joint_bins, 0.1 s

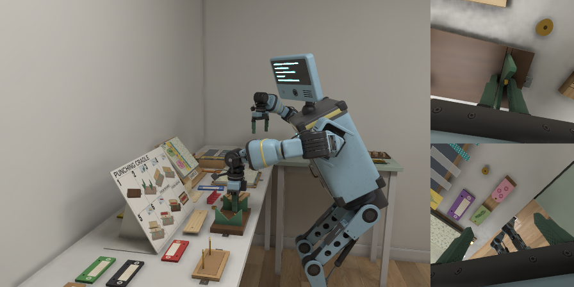R joints 138 83 -78 125 111 -114 90, 344 -397 216, 1 0 -100, -69 -73 0, 110. L joints -32 112 49 98 99 -75 16, 489 450 32, 0 0 -100, -17 -99 0, 20. Torso joints 380. Base. Camera 474 1793 562, 7 -98 -19, -100 -7 -1

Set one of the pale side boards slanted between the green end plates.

128 128 128 128 128 128 128 255 128 128 128 128 128 128 128 47 128 128 128 128
